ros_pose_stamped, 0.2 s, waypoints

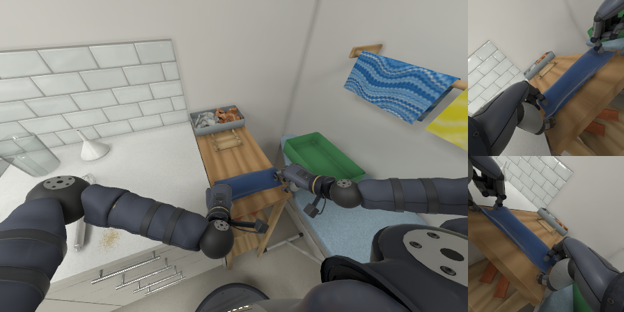R 397 -310 933, 36 11 -92, 88 27 38, 16, tips 15 26 125, 15 69 125, 7 44 74, -10 40 66, -21 39 59. L 404 -99 933, 36 -12 -93, -89 27 -38, 16, tips 15 -26 125, 15 -69 125, 6 -43 74, -10 -40 66, -22 -39 60. Base. Head -20 46. Camera 125 -27 1441, 66 -24 -72, -34 -94 0
right_pose: {position: {x: 0.3968, y: -0.3100, z: 0.9332}, orientation: {x: 0.584, y: 0.788, z: 0.156, w: 0.115}}
right_gripper: {position: 0.0157}
right_thumb: {thumb_x: 0.0150, thumb_y: 0.0257, thumb_z: 0.1246}
right_index: {index_x: 0.0149, index_y: 0.0693, index_z: 0.1253}
right_middle: {middle_x: 0.0066, middle_y: 0.0436, middle_z: 0.0740}
right_ring: {ring_x: -0.0098, ring_y: 0.0400, ring_z: 0.0662}
right_little: {little_x: -0.0213, little_y: 0.0392, little_z: 0.0593}
left_pose: {position: {x: 0.4045, y: -0.0992, z: 0.9335}, orientation: {x: -0.582, y: 0.790, z: -0.156, w: 0.112}}
left_gripper: {position: 0.0159}
left_thumb: {thumb_x: 0.0151, thumb_y: -0.0256, thumb_z: 0.1250}
left_index: {index_x: 0.0153, index_y: -0.0694, index_z: 0.1251}
left_middle: {middle_x: 0.0058, middle_y: -0.0435, middle_z: 0.0739}
left_ring: {ring_x: -0.0099, ring_y: -0.0403, ring_z: 0.0662}
left_little: {little_x: -0.0216, little_y: -0.0395, little_z: 0.0597}
base: {forward: 0.0000, left: 0.0000, turn_left: 0.000}
head: {pan: -0.350, tilt: 0.797}

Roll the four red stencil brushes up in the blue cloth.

right_pose: {position: {x: 0.3968, y: -0.3101, z: 0.9332}, orientation: {x: 0.584, y: 0.788, z: 0.157, w: 0.114}}
right_gripper: {position: 0.0235}
right_thumb: {thumb_x: 0.0150, thumb_y: 0.0177, thumb_z: 0.1256}
right_index: {index_x: 0.0148, index_y: 0.0689, index_z: 0.1252}
right_middle: {middle_x: 0.0065, middle_y: 0.0434, middle_z: 0.0734}
right_little: {little_x: -0.0211, little_y: 0.0393, little_z: 0.0594}
left_pose: {position: {x: 0.4042, y: -0.0986, z: 0.9337}, orientation: {x: -0.582, y: 0.790, z: -0.154, w: 0.112}}
left_gripper: {position: 0.0238}
left_thumb: {thumb_x: 0.0151, thumb_y: -0.0175, thumb_z: 0.1258}
left_index: {index_x: 0.0151, index_y: -0.0693, index_z: 0.1250}
left_middle: {middle_x: 0.0057, middle_y: -0.0438, middle_z: 0.0741}
left_ring: {ring_x: -0.0099, ring_y: -0.0403, ring_z: 0.0663}
left_little: {little_x: -0.0213, little_y: -0.0391, little_z: 0.0589}
